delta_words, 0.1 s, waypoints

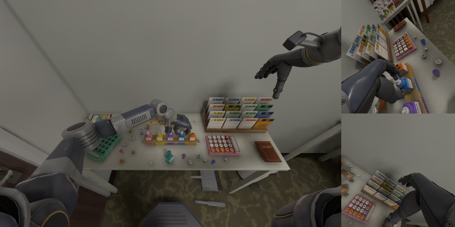R 342 260 370, 0 100 0, 0 0 100, 96, tips 15 -12 123, 21 106 124, 4 106 125, -13 107 122, -28 104 102. L 62 597 388, -1 100 0, -99 -1 -14, 33, tips 15 -23 125, 24 -71 126, 6 -71 125, -10 -40 66, -22 -40 59. Base. Head 0 48. Camera 695, 0 74 67, 100 0 0

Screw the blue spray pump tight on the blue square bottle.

R right 1 down 1 away 1 tipaway 0 L right 3 near 1 ccw 30 open 1t500500500i500500500m500501500r500500500l501500500 B500500500 E495500
